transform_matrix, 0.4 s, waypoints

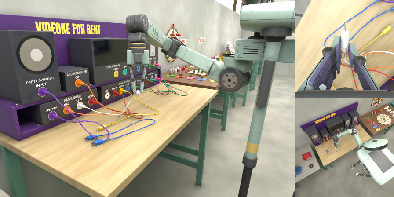R 534 335 164, -9 13 -99, 80 60 1, 13. Base. Camera 102 976 369, 49 -82 -31, -86 -52 1
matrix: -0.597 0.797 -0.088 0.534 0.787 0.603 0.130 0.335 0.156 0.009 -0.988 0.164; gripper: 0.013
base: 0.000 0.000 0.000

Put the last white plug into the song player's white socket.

matrix: -0.010 1.000 0.000 0.586 0.988 0.010 0.157 0.301 0.157 0.001 -0.988 0.191; gripper: 0.000
